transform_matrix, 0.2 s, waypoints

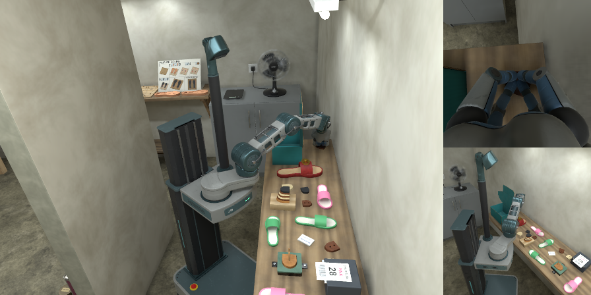R 117 781 29, -31 45 -84, 92 -8 -38, 5, tips 0 -13 158, 13 0 158, 0 11 157, -12 0 157. Base. Camera 1125 -752 1073, -69 53 -50, 65 75 -11
matrix: 0.244 0.919 -0.309 0.117 0.887 -0.083 0.455 0.781 0.393 -0.385 -0.835 0.029; gripper: 0.005; thumb: 0.000 -0.013 0.158; index: 0.013 0.000 0.158; middle: 0.000 0.011 0.157; ring: -0.012 0.000 0.157
base: 0.000 0.000 0.000

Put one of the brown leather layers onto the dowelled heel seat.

matrix: 0.246 0.924 -0.292 0.129 0.896 -0.102 0.432 0.763 0.369 -0.367 -0.854 0.024; gripper: 0.006; thumb: 0.000 -0.012 0.158; middle: 0.000 0.012 0.158; ring: -0.013 0.000 0.157
